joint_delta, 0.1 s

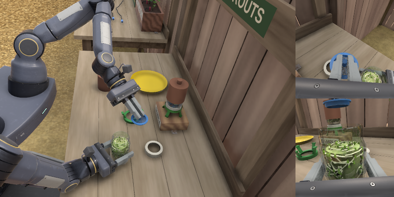R joints 20 70 13 103 111 61 -10, 549 -14 51, 60 80 0, 80 -60 0, 70. L joints 29 50 56 114 43 -35 87, 578 43 177, 77 -40 -50, -46 -89 0, 10. Torso joints 516. Camera 694 -566 764, -12 76 -63, 96 25 12

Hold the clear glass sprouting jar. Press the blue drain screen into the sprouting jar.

R500500500500500499500490 L507484508518507503503491
